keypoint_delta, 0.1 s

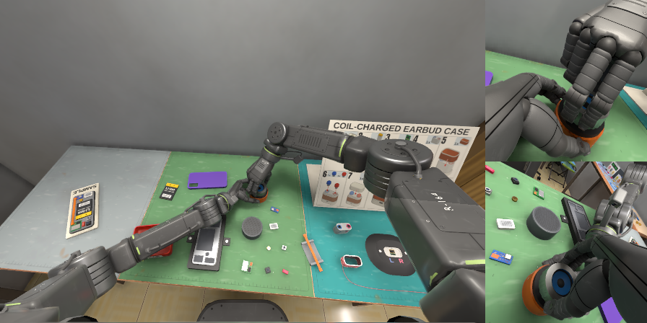R 58 582 362, -1 100 0, -71 -1 -70, 49, tips 13 7 105, 20 68 105, 5 69 106, -8 33 55, -18 33 49. L 45 616 363, 86 50 9, 10 0 -99, 57, tips 14 -4 105, 20 -74 105, 6 -73 106, -9 -36 47, -18 -35 43. Base. Camera 1438, 0 77 64, 100 0 0

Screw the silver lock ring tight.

R500501500492499483510500518t502525496i499489498m500488497r500500498l500500498 L500501500498499515501499485t503454487i497527496m499519496r500500500l500500500 B500500500
